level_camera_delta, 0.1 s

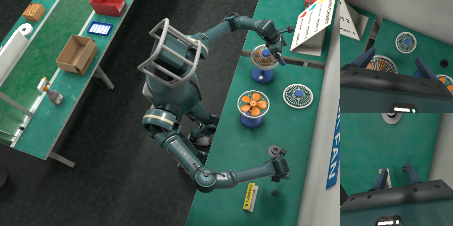R 221 1339 307, 1 100 9, 98 1 -21, 50. L 346 1188 878, 49 86 -12, -23 0 -97, 110. Base. Camera 1463, -18 88 44, 98 20 0

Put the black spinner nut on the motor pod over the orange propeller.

R508529458493486500501 L500500500
